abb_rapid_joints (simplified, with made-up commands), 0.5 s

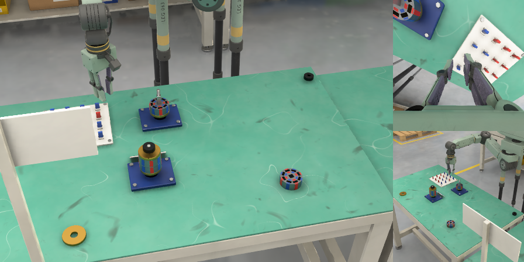R joints 106 108 -87 104 -71 88 -34, 524 -382 107, 0 0 -100, 53 -85 0, 23. Torso joints 618. Base. Camera 1831 -388 1088, -73 16 -67, 21 98 0
MoveAbsJ [106.1,108.4,-87.0,104.1,-71.4,88.3,-33.7], v10, fine, tool0;
g_MoveTo 23.2;
Set_torso [618.4];
Set_base [0.0,0.0,0.0];

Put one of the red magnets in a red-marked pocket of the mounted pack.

MoveAbsJ [106.4,109.1,-90.5,101.7,-71.1,85.7,-14.3], v60, fine, tool0;
Set_base [-0.2,0.1,0.0];
